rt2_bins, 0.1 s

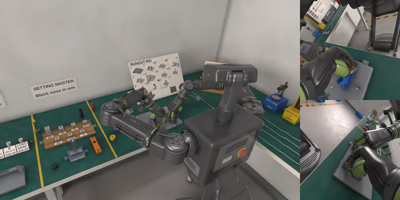R 409 -62 47, -1 1 -100, -10 99 1, 14, tips 12 32 124, 24 62 125, 6 59 125, -10 43 56, -22 42 51. L 410 58 45, 0 -1 -100, 64 77 -1, 12, tips 23 -34 124, 24 -63 125, 5 -59 124, -10 -43 56, -22 -42 51. Base. Camera -386 585 882, 71 -42 -57, -49 -87 2

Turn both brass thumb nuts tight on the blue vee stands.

0 128 128 128 128 128 128 224 125 122 129 129 131 129 128 130 129 128 128 128 128 128 128 128 128 128 128 128 128 229 130 134 130 128 124 129 128 126 129 128 128 128 128 128 128 128 128 128
